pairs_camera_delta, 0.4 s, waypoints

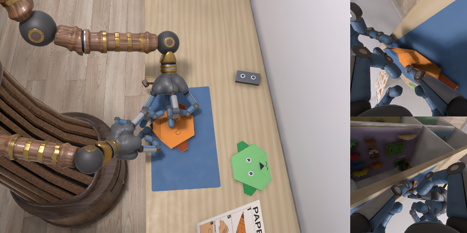R -103 47 1182, 51 -28 81, 33 -81 -48, 14, tips 0 0 179, 34 0 132, 0 34 132, -34 0 132. L -13 24 1184, 4 98 17, -20 -16 97, 15, tips 0 0 179, 34 0 132, 0 -34 132, -34 0 132. Base. Camera 1077, -6 -47 -88

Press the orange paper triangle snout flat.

R: position x=+16 y=+2 z=+4 rotation rx=+0.0 ry=+0.0 rz=+0.4 grip=+1 index index_x=+0 index_y=+0 index_z=+0 middle middle_x=+0 middle_y=+0 middle_z=+0 ring ring_x=+0 ring_y=+0 ring_z=+0 | L: position x=+0 y=+4 z=+10 rotation rx=+0.1 ry=+0.0 rz=-0.1 grip=-1 thumb thumb_x=+0 thumb_y=-1 thumb_z=-1 index index_x=+0 index_y=+0 index_z=+0 middle middle_x=+0 middle_y=+0 middle_z=+0 ring ring_x=+0 ring_y=+0 ring_z=+0
